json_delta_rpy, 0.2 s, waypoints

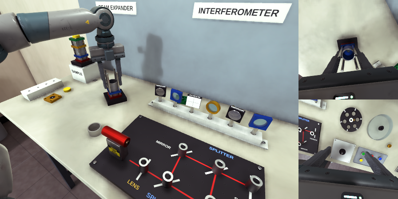R 365 -373 240, 0 0 -100, 0 -100 0, 128. L 600 412 81, 0 0 -100, 76 -65 1, 56. Base. Head 23 35. Camera 135 35 395, 76 32 -57, 39 -92 0

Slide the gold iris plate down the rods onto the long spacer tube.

{"right": {"position": {"x": -0.1, "y": -0.2, "z": 0.0}}, "left": {"position": {"x": 0.1, "y": -0.2, "z": 3.0}, "rotation": {"roll": 0.0, "pitch": 0.1, "yaw": 0.0}}, "base": {"forward": 0.0, "left": 0.2, "turn_left": 0.0}}
